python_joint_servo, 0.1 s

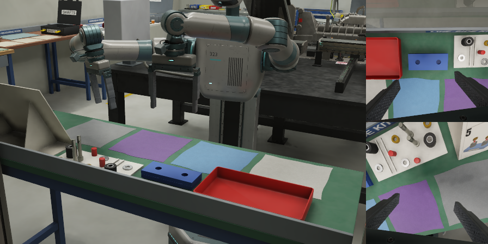R joints 90 66 -71 109 -76 103 -97, 523 -382 184, -3 15 -99, -60 -79 -10, 128. L joints 110 2 -96 59 -70 96 -123, 686 -43 257, 0 0 -100, 0 -100 0, 128. Torso joints 629. Base. Camera 1837 370 645, -89 -30 -34, -32 95 1
right.servo_j([1.568, 1.147, -1.234, 1.898, -1.330, 1.800, -1.696])
right.gripper.move(0.128)
left.servo_j([1.929, 0.033, -1.676, 1.024, -1.219, 1.679, -2.150])
left.gripper.move(0.128)
torso.move(0.629)
base.move(0.000, 0.000, 0.000)

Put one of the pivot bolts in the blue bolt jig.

right.servo_j([1.666, 1.080, -1.321, 1.889, -1.338, 1.811, -1.658])
left.servo_j([1.932, 0.031, -1.675, 1.020, -1.217, 1.681, -2.152])
torso.move(0.626)
